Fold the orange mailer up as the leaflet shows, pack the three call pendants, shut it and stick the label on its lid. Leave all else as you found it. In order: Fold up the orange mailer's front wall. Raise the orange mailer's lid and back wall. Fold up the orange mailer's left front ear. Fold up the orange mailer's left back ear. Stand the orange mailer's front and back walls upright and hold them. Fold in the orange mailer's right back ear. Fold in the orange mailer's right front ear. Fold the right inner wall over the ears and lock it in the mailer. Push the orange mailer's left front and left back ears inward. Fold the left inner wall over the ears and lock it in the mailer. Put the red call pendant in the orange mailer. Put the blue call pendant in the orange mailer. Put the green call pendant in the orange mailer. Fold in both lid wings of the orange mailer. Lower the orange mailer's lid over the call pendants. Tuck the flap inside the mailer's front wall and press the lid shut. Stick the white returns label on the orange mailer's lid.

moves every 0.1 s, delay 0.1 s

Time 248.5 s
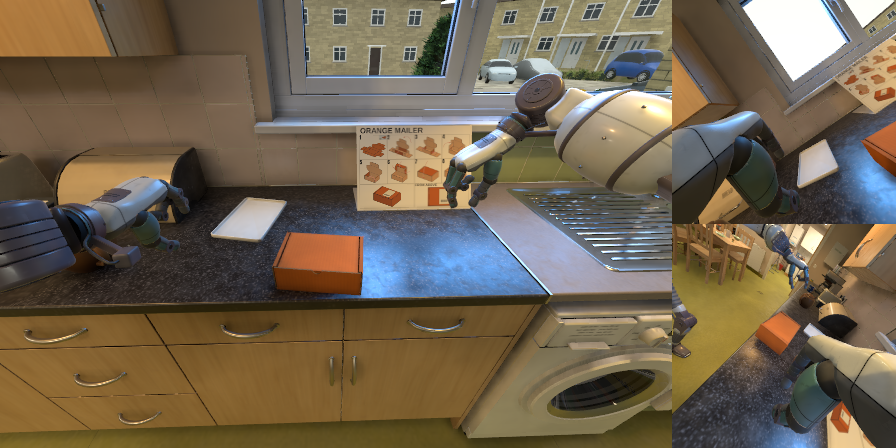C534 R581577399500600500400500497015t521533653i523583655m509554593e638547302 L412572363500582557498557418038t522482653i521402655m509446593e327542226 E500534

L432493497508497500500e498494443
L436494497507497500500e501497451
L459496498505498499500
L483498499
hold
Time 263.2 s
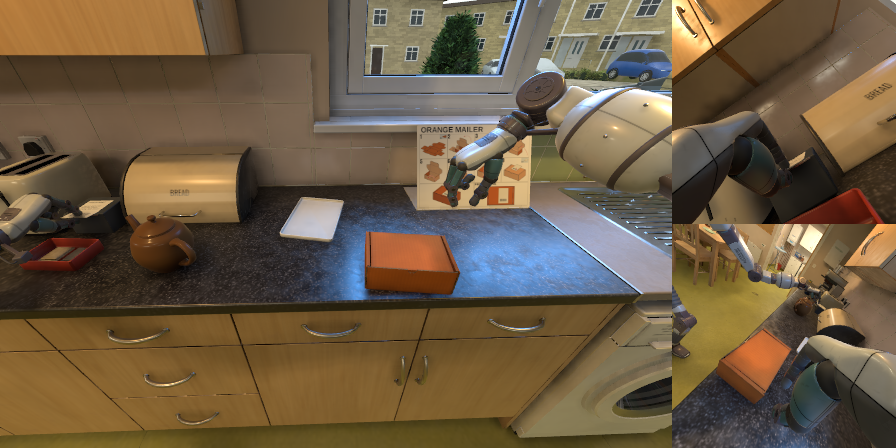C534 R581577398500600500400500497015t521533653i523583655m509554593e638546301 L307599414497564577503577436000t521450652i524431655m509444578e365615265 E500534

L500477498t501496499i502509497
L499472499
L499472501
L499474505t500496499i500505499
L500476507
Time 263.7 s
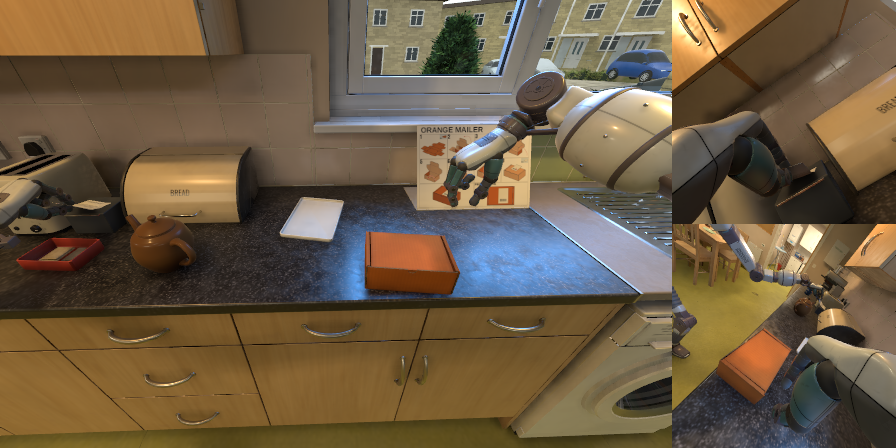C534 R581576399500600500400500497015t521533653i523583655m509554593e638546302 L306588415497564577503577436000t522450652i525434654m509444578e362610267 E500534

L500475508
L502466499
L505455488e489490494
L512451475e488496484
L519455467
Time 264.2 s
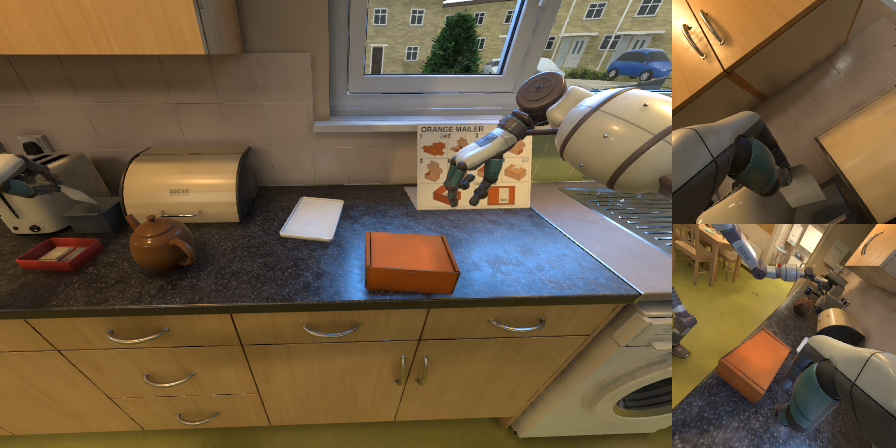C534 R581576398500600500400500497015t521533653i523583655m509554593e638546302 L309570412497564577503577436000t521450653i525434654m509444578e357605266 E500534

L525463460500500499500
L529469456
L523480465
L512491483500501499500
hold
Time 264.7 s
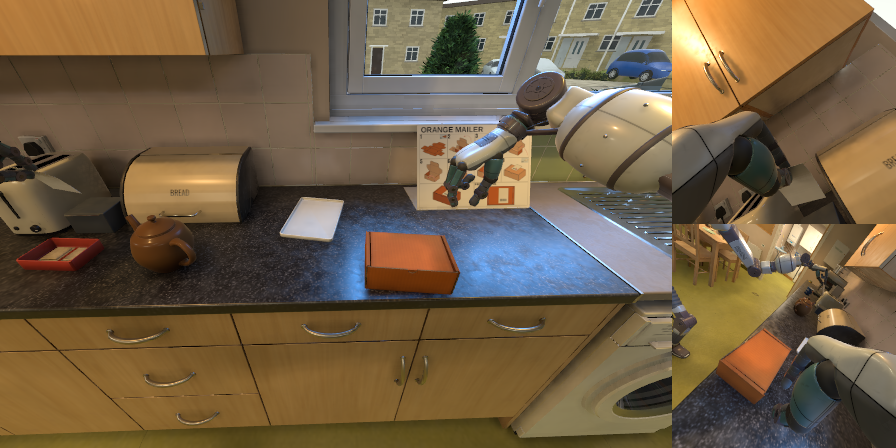C534 R581576399500600500400500497015t521533653i523583655m509554593e637546302 L319556395497564577503577436000t521450653i525434654m509444578e354609254 E500534

L500502502
hold
L502499499502500500500
L509496496509499501500
L515495495515498502500
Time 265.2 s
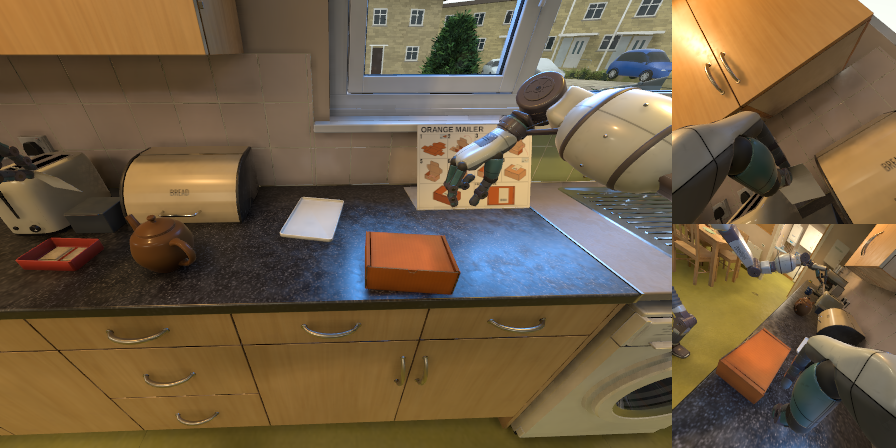C534 R581576399500600500400500497015t521533653i523583655m509554593e638546302 L322555395497559581503581442000t521450653i525434654m509444578e356611253 E500534

L518496494518497502500t502495499
L518494495519497502500
L519495494520498503500
L519494494520498503500
L518495494520497502500
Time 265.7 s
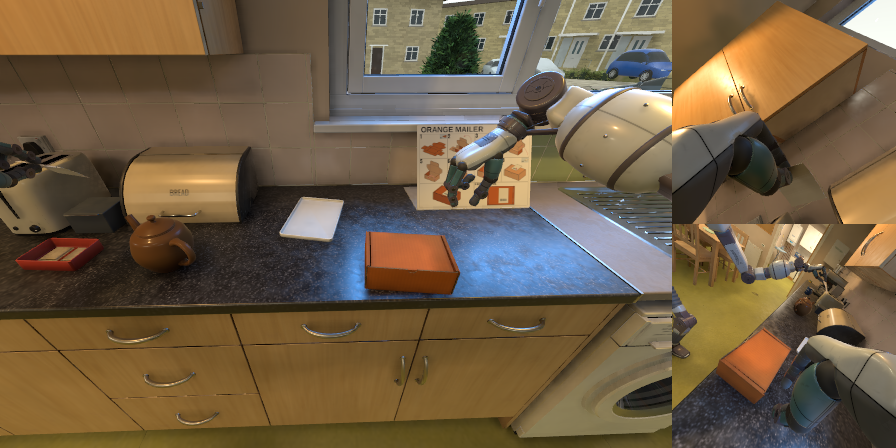C534 R581576398500600500400500497015t521533653i523583655m509554593e638546302 L330551392491529595502596471000t522450653i525434655m509444578e370627252 E500534

L519494495520497502500
L519495496519498502500
L519495496519498502500
L521494495519498502500e572528540
L529495494518498502500e583525546
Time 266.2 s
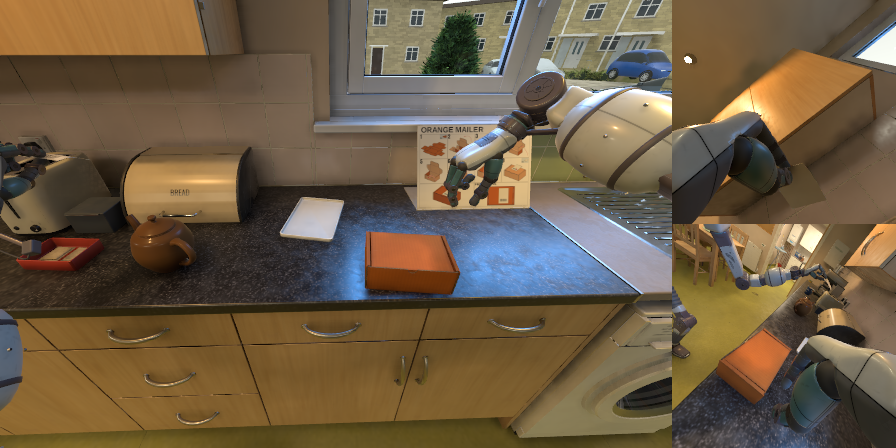C534 R581576399500600500400500497015t521533653i523583655m509554593e638546302 L339547390486500599499600499000t522450653i525434655m509444578e391639259 E500534

L540494491516498502500e580519536
L550495488512499502500e565517518
L554496486507501501500e533516489
L554498485501503500500e505516468
L553499485496504500500e478512453
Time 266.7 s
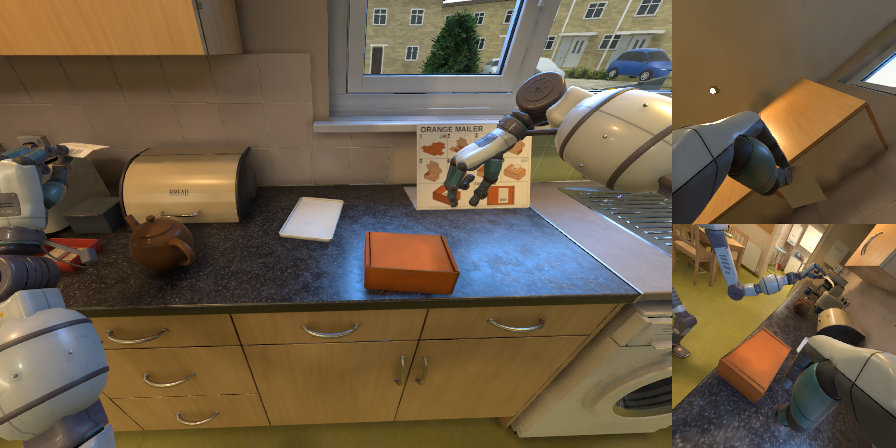C534 R581577399500600500400500497015t521533653i523583655m509554593e637546301 L361545384486484598498599516000t522450653i525434655m509444578e413648261 E500534

L551500486494504500500e454503445
L545500488495503500500e433490442
L538500489495503500500e426478449
L535501491495503499500e432471460
L542500490494504499500e434463468
